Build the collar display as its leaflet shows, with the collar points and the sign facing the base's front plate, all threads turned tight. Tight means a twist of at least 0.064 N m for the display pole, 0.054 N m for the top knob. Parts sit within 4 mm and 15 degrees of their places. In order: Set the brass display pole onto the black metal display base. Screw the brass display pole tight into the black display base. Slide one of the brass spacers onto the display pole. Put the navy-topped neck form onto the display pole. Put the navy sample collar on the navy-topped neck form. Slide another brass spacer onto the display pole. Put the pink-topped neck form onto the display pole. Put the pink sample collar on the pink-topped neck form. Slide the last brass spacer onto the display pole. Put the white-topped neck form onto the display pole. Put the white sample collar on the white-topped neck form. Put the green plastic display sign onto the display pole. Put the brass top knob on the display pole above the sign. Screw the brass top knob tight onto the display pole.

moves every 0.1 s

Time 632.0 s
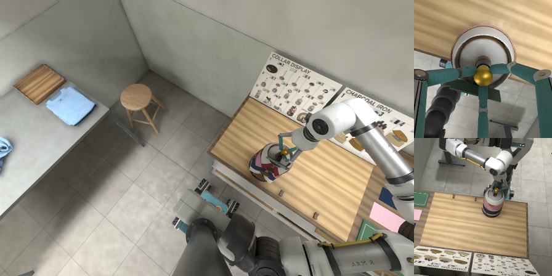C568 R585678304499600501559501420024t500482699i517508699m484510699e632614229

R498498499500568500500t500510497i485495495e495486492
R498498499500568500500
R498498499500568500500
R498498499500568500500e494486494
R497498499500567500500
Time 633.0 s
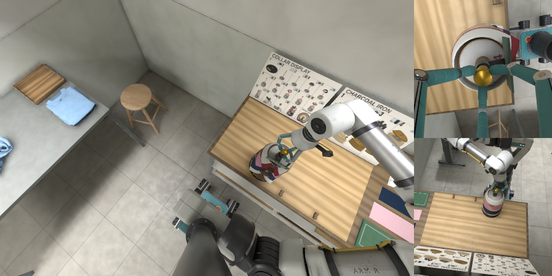C568 R585678304501600500401501483024t500482699i516509699m483509699e625601225

R498498500500568500500
R498498500500564500500
R497498500500545500500e493489496
R498498500500524500500
Rt500508498i489495497m512493496
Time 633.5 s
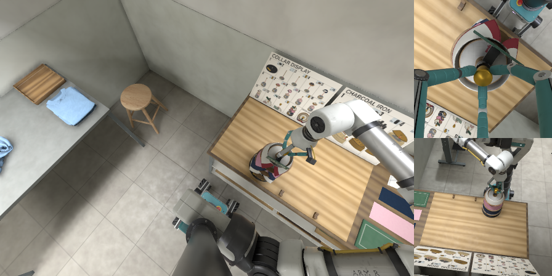C568 R585678304501600500414501551024t500482699i516509699m483509699e621595224

Rt500506499i492497498m510494497
Rm510495497
Rt500505499i494497498m507496498
R498499500500499500500t500502499i498499499m503499499
R498499500500495500500t500500499i501500500m499500500
R498499500500477500500t500499500i501501500m499501500
R498499500500456500500t500498500i501501500m499501500
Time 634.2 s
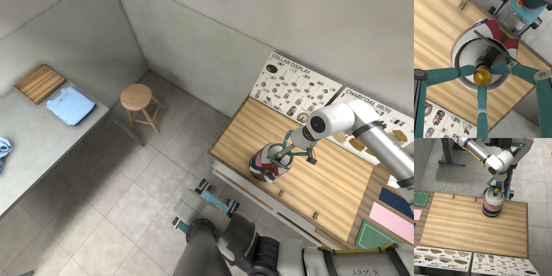C568 R585678304500600500410500544028t500480699i517510699m481510700e622596224

R498499500500440500500t500498500i502501500m498501500e512518501
R499499499500434500500t500497500i503502500m498501500
R498499499500432500500i502501500
R499499499500432500500i502501500m499501500e511518501
R499499500500432500500t500499500
